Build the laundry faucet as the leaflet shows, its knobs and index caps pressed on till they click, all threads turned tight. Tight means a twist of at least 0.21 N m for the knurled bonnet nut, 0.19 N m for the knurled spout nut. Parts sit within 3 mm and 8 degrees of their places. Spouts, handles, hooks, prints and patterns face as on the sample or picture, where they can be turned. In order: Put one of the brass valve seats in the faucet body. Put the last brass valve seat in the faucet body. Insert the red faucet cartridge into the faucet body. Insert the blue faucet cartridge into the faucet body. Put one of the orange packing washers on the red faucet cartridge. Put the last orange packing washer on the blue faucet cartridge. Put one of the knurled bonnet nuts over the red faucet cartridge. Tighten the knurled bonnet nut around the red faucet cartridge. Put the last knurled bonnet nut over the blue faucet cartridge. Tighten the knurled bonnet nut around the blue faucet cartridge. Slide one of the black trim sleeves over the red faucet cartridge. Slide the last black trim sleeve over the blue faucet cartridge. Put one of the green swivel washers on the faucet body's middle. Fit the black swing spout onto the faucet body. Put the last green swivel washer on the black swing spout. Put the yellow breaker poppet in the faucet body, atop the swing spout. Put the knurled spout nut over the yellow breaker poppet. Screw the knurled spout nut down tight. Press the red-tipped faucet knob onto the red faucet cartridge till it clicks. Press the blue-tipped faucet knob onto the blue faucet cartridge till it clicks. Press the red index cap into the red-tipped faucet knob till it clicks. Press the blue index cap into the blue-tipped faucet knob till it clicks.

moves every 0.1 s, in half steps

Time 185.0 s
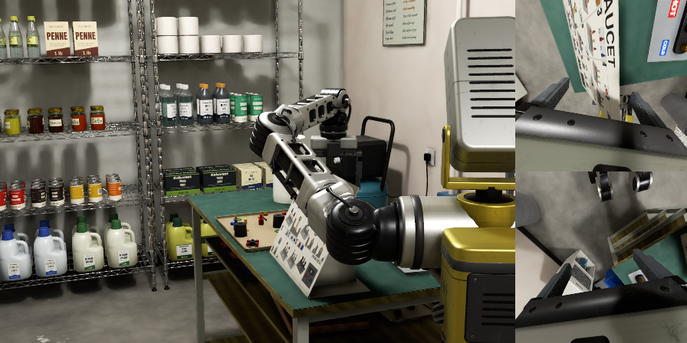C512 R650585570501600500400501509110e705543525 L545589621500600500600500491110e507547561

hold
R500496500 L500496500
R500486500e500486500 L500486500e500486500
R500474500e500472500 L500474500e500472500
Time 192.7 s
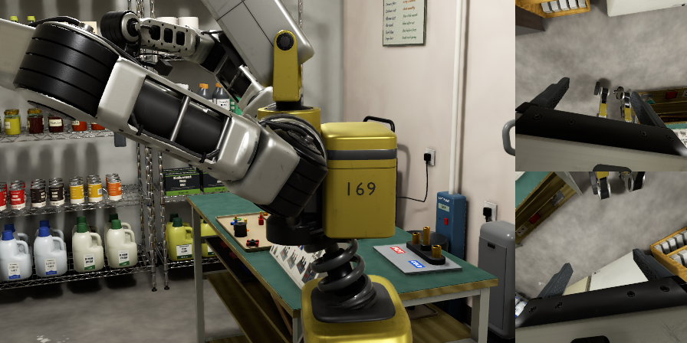C512 R435547547500600501497501400110e477504605 L390551440500600500503500600110e453509405

B503500497
B506500490
B513500484
B520499477
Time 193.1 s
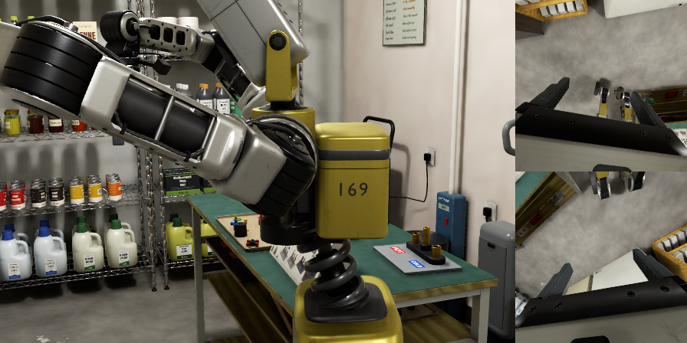C512 R433547551500600501493501400110e476504607 L385551445500600500507500600110e447509407

L497502502 B525499470
R501500502 B530499463
B535499457
B540498451
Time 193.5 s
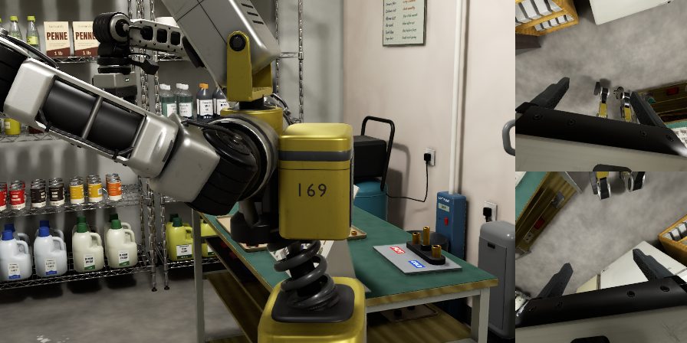C512 R427546562500600501481501402110e476504612 L366551463500600500519500598110e425509417

R499500503 B544498446
L499500503 B548498441
B552497436
B555496431
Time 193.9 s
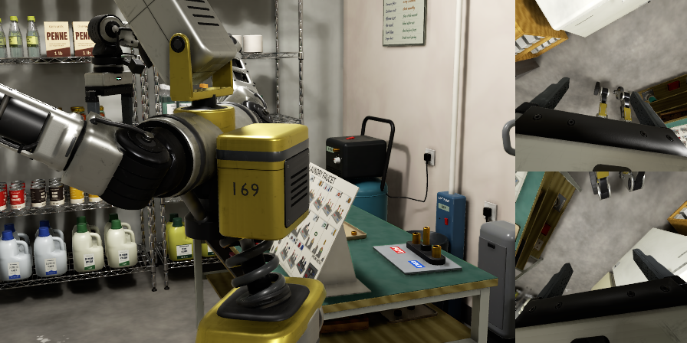C512 R419546582500600501463501407110e477504622 L340551496500600500537500593110e391509439

B558496427
B561496425
B563496422
L499500503 B564495420
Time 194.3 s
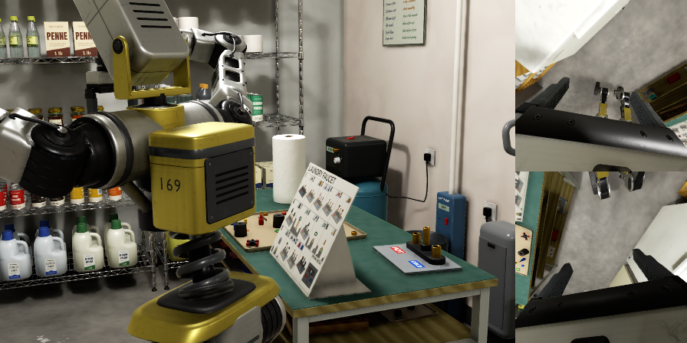C512 R415546608500600501442501418110e480504633 L318551543500600500558500582110e355509475

B565495419
B566495418
B567495417
B566495418
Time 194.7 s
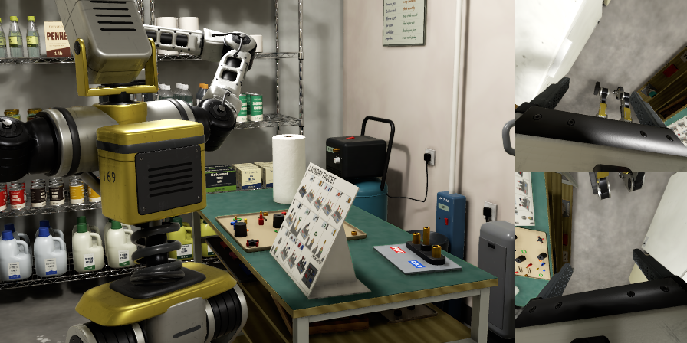C512 R417546636500600500424501436110e487504644 L307551598500600500577500564110e326509523

B565495419
B564495420
B563495422
L500500500 B560496426
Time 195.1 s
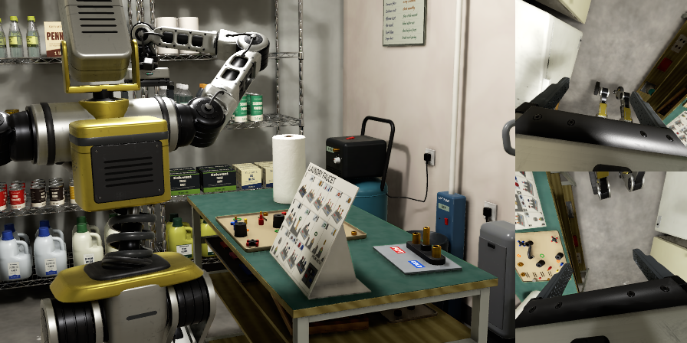C512 R427546662500600500410501456110e496504652 L311551652500600500590500544110e310509575

B557496429
B554496433
B551497437
B547498442
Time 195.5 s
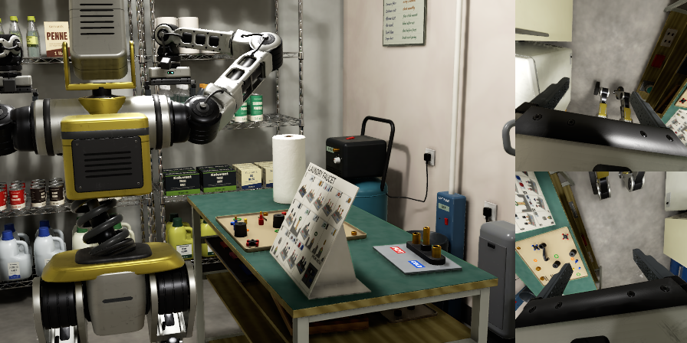C512 R439547682500600500403500475110e505504658 L323551695500600500597500525110e307509621

B542498447
B538498452
L501498497 B533499458
L499500498 B528499465
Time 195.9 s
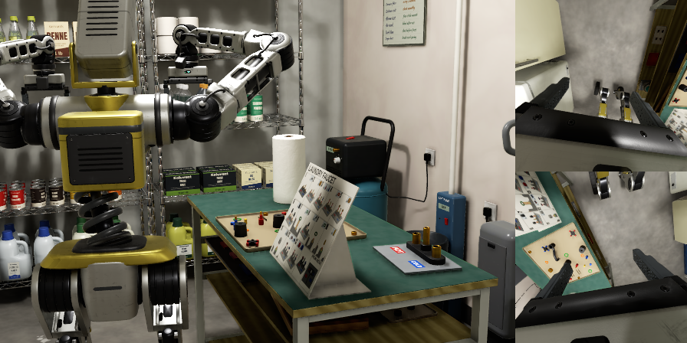C512 R450547693500600500401500489110e512504660 L337551723500600500599500511110e311509653

B523500472
R499500498 L499498498 B518500479
B512500485
R497500499 L498500497 B506500492
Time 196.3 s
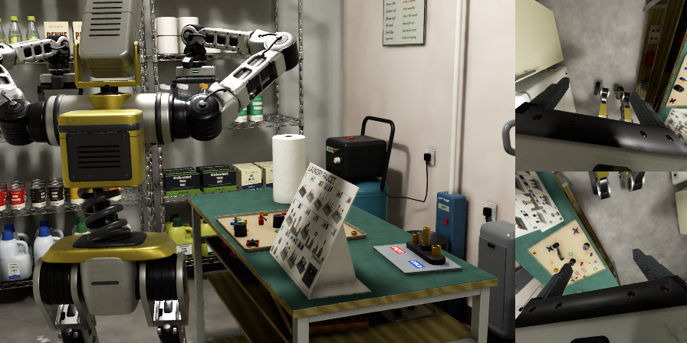C512 R455547698501600500400501495110e516504661 L344551734500600500600500505110e314509668

hold
hold
hold
L501500502
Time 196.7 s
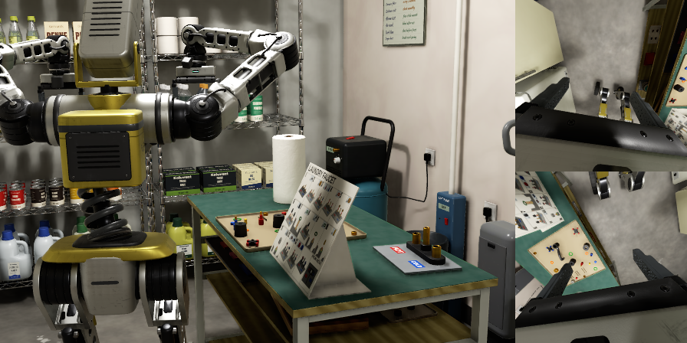C512 R454547697501600500400501495110e516504662 L344551733500600500600500505110e314509669

hold
hold
hold
B502500496
B510500483
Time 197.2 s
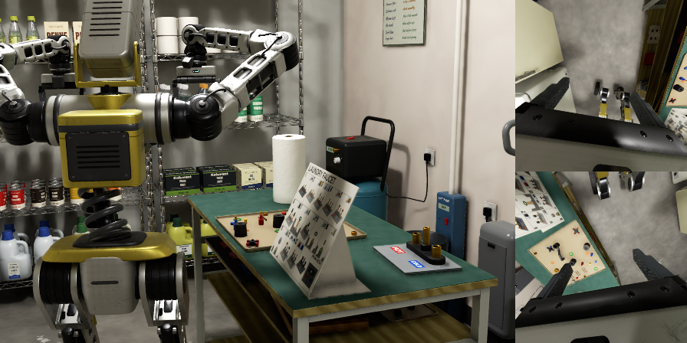C512 R455546697501600500400501496110e516504661 L345551735500600500600500504110e314509670

B520499466
L503502505 B528499451
R504502502 L505502504 B534498441
L503500501 B536498436
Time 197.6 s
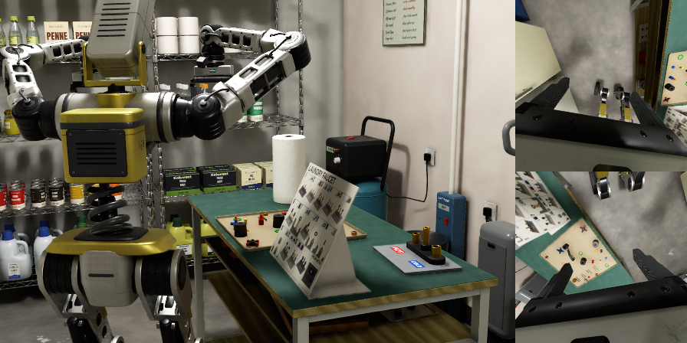C512 R469546702501600500401501512110e523504658 L366551757500600500599500488110e324509694

B535498438
B530499446
B523499460
B513499476
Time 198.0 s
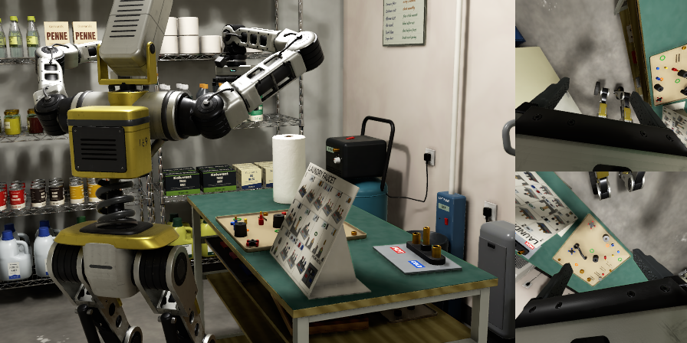C512 R484547705500600500404500526110e530504652 L390551774500600500596500473110e340509720

L496498498 B506500490
R497498499 B509500493
B515500490
B514500490
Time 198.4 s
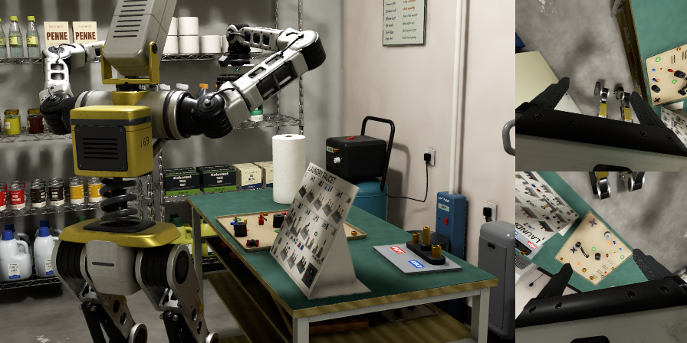C512 R487546708501600500404501529110e532504653 L395551779500600500596500471110e344509727

L501502502
R497498495 B502500498
hold
B502500498
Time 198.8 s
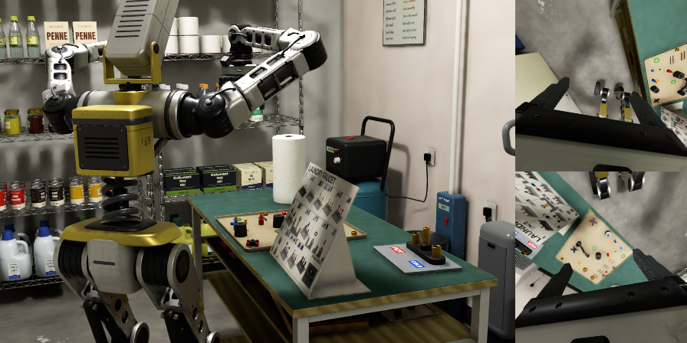C512 R487547708501600500405501530110e533504653 L396551780500600500595500470110e346509730

B504500497
B505500496
B505500496
B506500496
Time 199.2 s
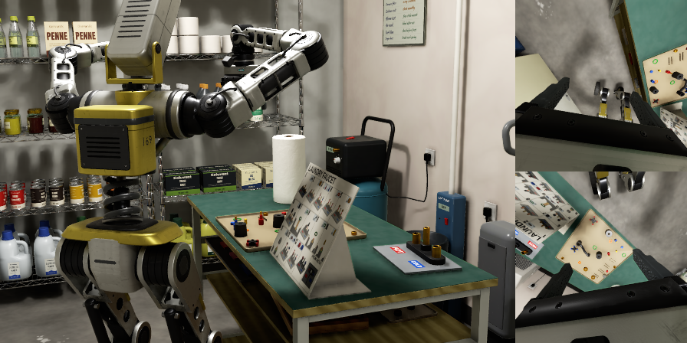C512 R489547709501600500405501531110e533504654 L398551782500600500595500469110e347509732

B507500495
B508500494
B508500494
B509500493
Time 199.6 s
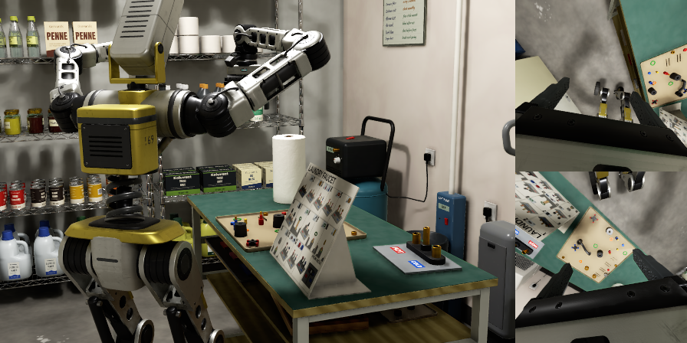C512 R491547711501600500405501533110e535504655 L402551786500600500595500467110e350509736

B509500493
B510500493
B510500492
B510500492
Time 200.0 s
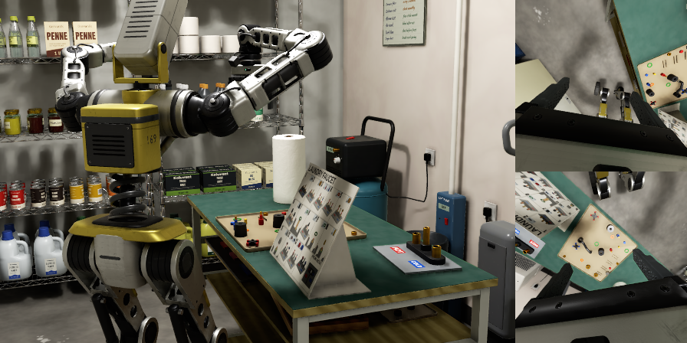C512 R494547714501600500406501535110e536504656 L407551791500600500594500465110e354509742

B510500492
B511499492
B511499492
B510500492
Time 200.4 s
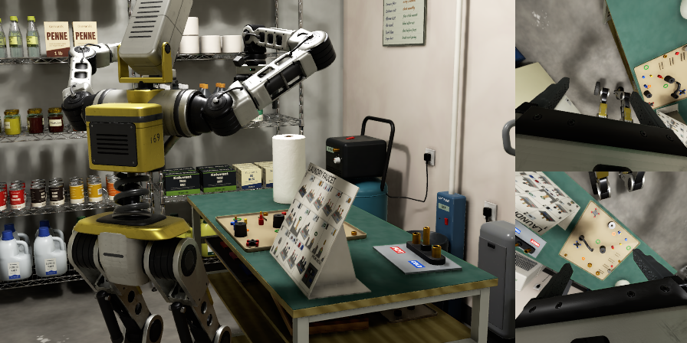C512 R498547716501600500407501537110e538504658 L412551795500600500593500463110e358509748

B510500492
B510500492
B510500492
B510500493
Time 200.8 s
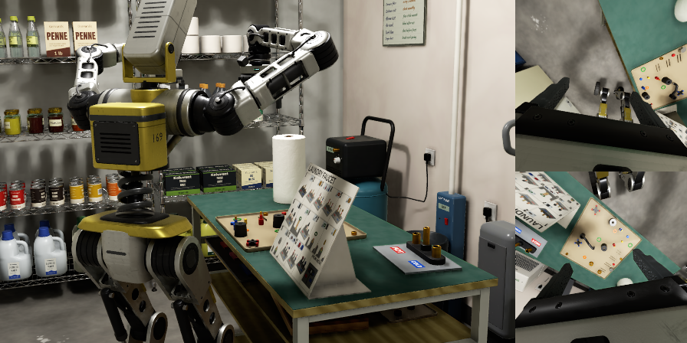C512 R501547718501600500408501539110e540504659 L417551799500600500592500460110e362509754

B509500493
B508500493
B508500494
B508500495
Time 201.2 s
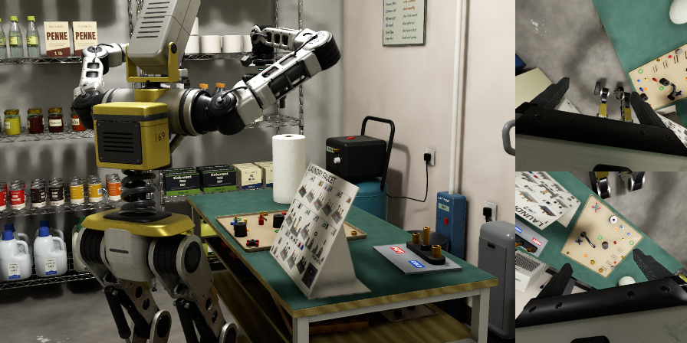C512 R504547720501600500409501541110e542504660 L422551803500600500591500459110e365509758

B507500495
B506500495
B505500496
B504500497
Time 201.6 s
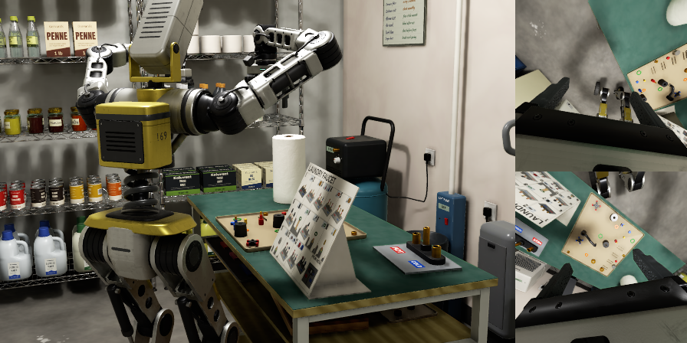C512 R506547721501600500409501542110e543504661 L425551805500600500591500457110e368509762

B503500497
B503500498
hold
B501500499
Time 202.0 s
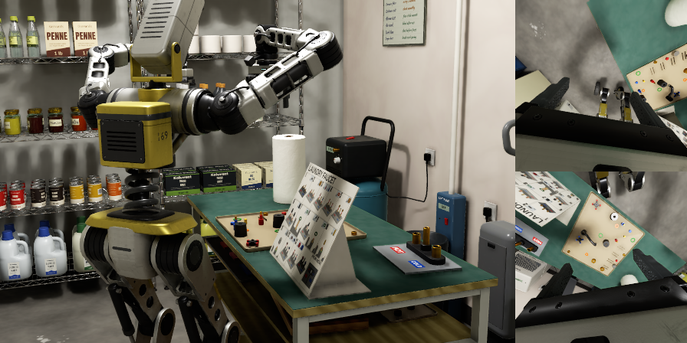C512 R506547722501600500410501543110e543504661 L426551806500600500590500457110e369509763

hold
hold
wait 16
R499494503500504500500 L491500501
R498490508501508502500 L480500503500498500500
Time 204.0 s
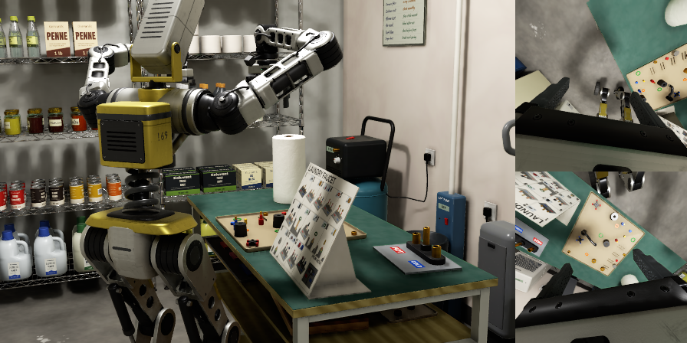C512 R507546722500600500410501544110e543504661 L425551806500600500590500457110e369509763

R493504523501522502500 L476500503500496500500
R492528537498536501460 L478500502500496500500
R492552552498550501460 L487500501
R493568561498560501460e485498552
